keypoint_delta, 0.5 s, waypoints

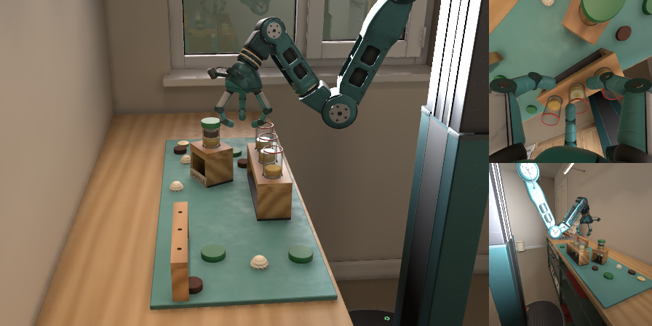R -3 492 1366, -3 100 0, 85 2 52, 52, tips 0 -34 139, 30 17 139, -30 17 139. Base. Camera 703, 0 40 92, 100 0 0

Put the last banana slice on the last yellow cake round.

R361478630499501511501501486t500500499i500500500m500500500 B500500500
